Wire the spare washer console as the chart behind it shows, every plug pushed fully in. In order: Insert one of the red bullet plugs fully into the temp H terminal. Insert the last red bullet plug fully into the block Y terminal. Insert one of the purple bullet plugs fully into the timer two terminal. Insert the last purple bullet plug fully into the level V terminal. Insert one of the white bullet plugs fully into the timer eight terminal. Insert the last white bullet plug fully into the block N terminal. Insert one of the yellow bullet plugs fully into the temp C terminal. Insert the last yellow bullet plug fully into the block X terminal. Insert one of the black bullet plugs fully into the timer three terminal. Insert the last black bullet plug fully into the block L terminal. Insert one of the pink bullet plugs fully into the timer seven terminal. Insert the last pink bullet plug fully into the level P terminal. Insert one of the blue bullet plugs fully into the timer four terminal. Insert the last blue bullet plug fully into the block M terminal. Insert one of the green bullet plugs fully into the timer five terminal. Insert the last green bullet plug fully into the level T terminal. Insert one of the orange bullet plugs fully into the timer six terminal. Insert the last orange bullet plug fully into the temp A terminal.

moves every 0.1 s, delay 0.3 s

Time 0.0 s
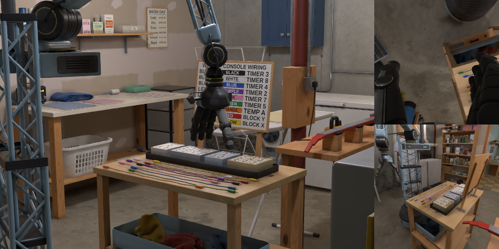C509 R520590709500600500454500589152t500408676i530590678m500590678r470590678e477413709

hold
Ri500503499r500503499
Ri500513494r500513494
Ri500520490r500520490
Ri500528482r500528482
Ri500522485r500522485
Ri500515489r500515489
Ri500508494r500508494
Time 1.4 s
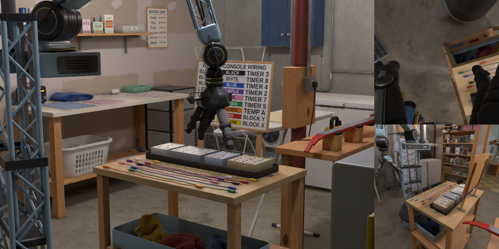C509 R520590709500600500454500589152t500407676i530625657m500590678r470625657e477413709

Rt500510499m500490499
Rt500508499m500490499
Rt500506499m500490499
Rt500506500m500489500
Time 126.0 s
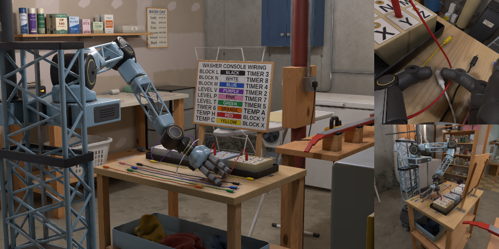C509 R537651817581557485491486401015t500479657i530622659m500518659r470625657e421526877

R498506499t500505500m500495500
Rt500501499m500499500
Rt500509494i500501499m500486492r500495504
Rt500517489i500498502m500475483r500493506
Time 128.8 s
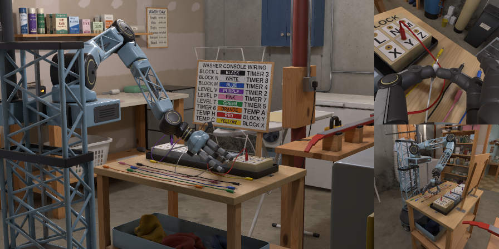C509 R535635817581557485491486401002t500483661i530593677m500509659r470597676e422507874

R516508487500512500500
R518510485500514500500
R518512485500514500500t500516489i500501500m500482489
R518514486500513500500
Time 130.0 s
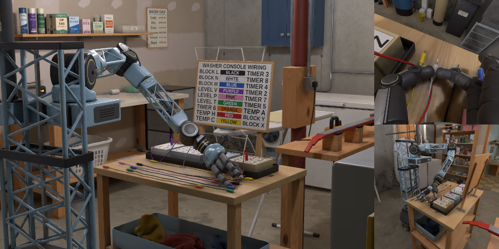C509 R549649804572557460461485409002t500483661i530595677m500509659r470597675e425534877

Rt500494497i500526483m500512502r500523485
R500505499t500490499i500519486m500515504r500518486
Rt500489500m500515506r500512489
R501503501t500491500i500506495m500514507r500505495
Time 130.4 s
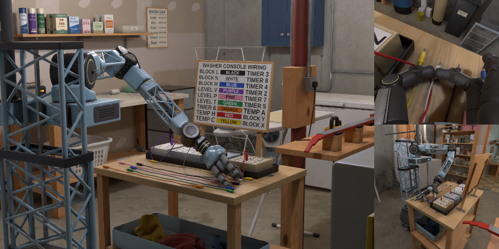C509 R549651804571557459462483409000t500486658i530605672m500506656r470607670e424536877

Rt500492500m500512507r500502498
Rt500493501m500503502r500499502
R502501504m500497499
Rt500493502r500498502
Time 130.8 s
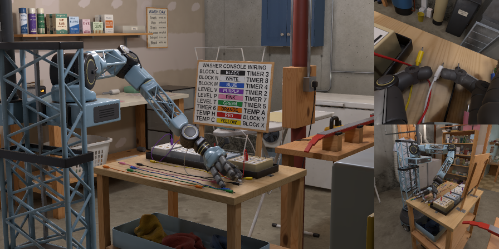C509 R549651803572557460461486409018t500479657i530623658m500521659r470625656e426535876

Rt500493503
Rm500498499
Rt500494503
Rm500499500
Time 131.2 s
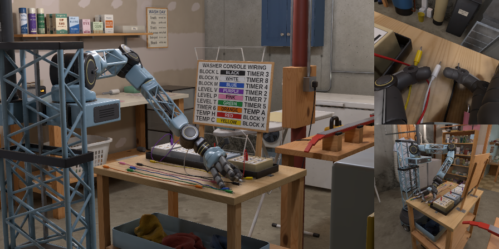C509 R549651803572557461461486409022t500477656i530625657m500522661r470626656e427534876

Rt500495503
Rr500498502
R503501503500503500500t500495503
R505500501500508500500
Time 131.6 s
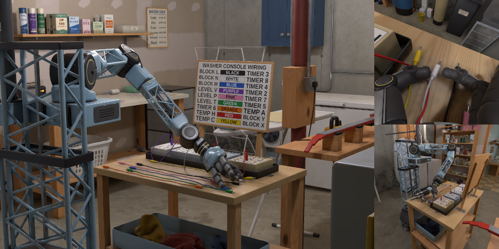C509 R549651803572557461462486409021t500477657i530625657m500521660r470625656e427534876

R507500500500513500500r500500501
R508501501500515500500r500501499
R509503503499515500500t500502500m500497500
R509505505t500506499m500495500
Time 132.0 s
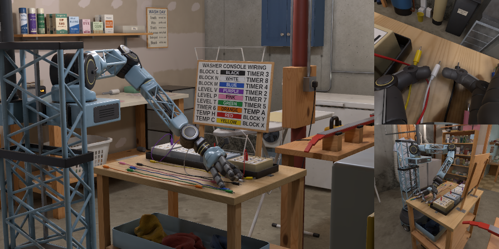C509 R549651803571557459459486410021t500476658i530625657m500521660r470624658e425536877

R509506506t500502499m500495500
R510507505t500499499m500495500
Rm500495500
Rm500495500
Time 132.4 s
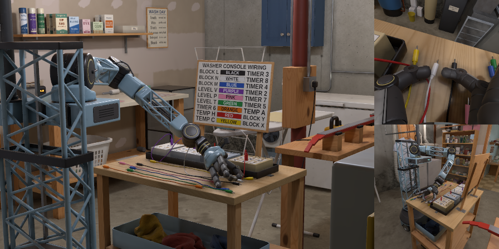C509 R548651803567557452450487415017t500478659i530625657m500518660r470623659e415548878

R509506504m500495500
Rm500495500
Rt500506497i500499501m500489494r500499500
Rt500515492i500496504m500477484r500497503
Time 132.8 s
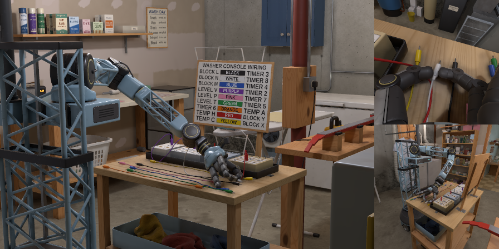C509 R548651803567557452449488415008t500482658i530625657m500513660r470623658e415548878

Rt500522486i500492507m500467473r500493506
Rt500522485i500491507m500465471r500490508
R509506503t500523484i500492506
R509505503i500492506m500463470r500491507
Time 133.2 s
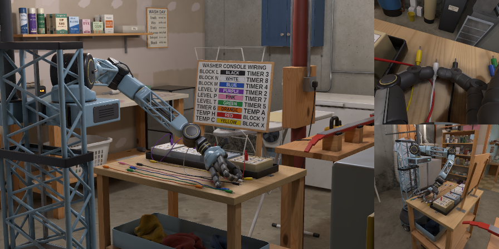C509 R548651803567557452449487415004t500483658i530624658m500511661r470623658e415548878

R508502502t500523483i500492505
R506497503i500492505m500462469
R504491503i500493504m500461468r500492506
R500484505t500523483i500492504r500492506
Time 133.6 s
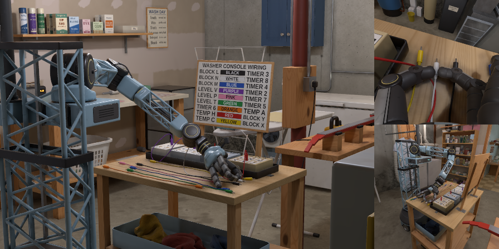C509 R548651803567557452449487415003t500485659i530613666m500512662r470621660e414549878

R497480506i500493504m500459466r500492505
R493480504i500493503m500459465r500492505
R492479502t500523483i500494503r500492505
R492480502m500459464r500492505
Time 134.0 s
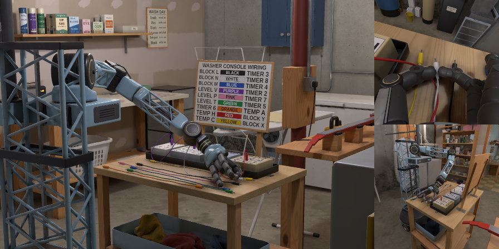C509 R548648804566556450448486416002t500487659i530604672m500513664r470613666e411551879

R493484502500501500500i500497501r500492504
R496491502
hold
Rr500496502
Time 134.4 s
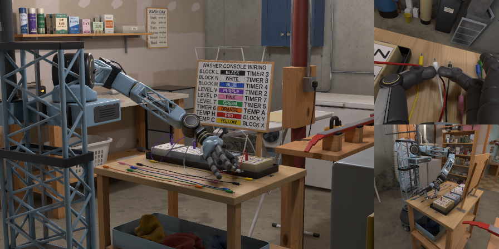C509 R545641806564557448446486417002t500487659i530597675m500512665r470605671e406547880

hold
hold
hold
hold
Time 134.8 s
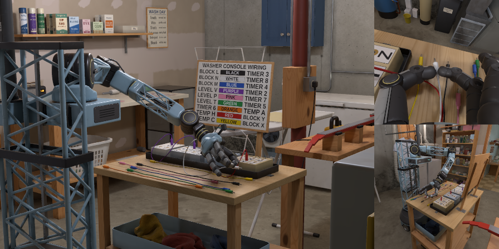C509 R544638806564557448445486418002t500487659i530594676m500512665r470598675e404545880

R500501500
hold
hold
hold
R501494502
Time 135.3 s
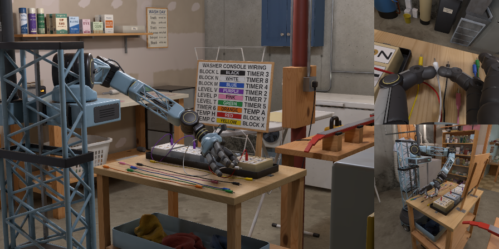C509 R544638806564557448445486418002t500487659i530594676m500512665r470595676e404546880

R502487504501500501500
R504479506503501504500
R506475506506503507500
R507473508508504511500e532436494
R507473508510505514500e537434489
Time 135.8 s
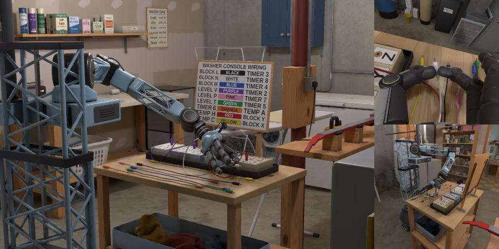C509 R544636807564557448445486418002t500487659i530594676m500512665r470595676e404544880

R508473509512505516500e540435484
R509475510512506516500e541440480
R511476513512506516500e542446477
R512478515512506516500e542455476
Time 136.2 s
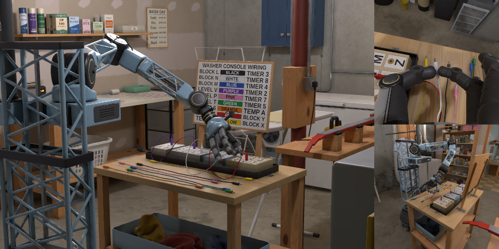C509 R546625811550572453443487419002t500487659i530595676m500512665r470595676e415521878

R513481516513505517500e543464475
R514485518513505517500e544472474
R515489520513505516500e545479474
R516491522512506516500e546485473
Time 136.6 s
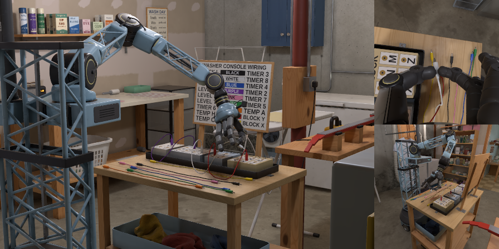C509 R550616816530588463439488422002t500487659i530595676m500512665r470595676e430500870

R516495522512506517500e548492472
R517498522513505517500e550498471
R517500522513505516500
R516502523513505516500
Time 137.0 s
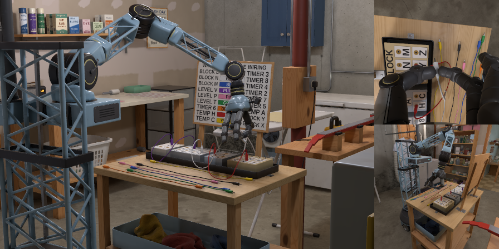C509 R556611825507597477436487424002t500487659i530595676m500512665r470595676e447491860

R515505523513506516500
R516507522514506516500
R516509521514506517500
R515512521513505517500
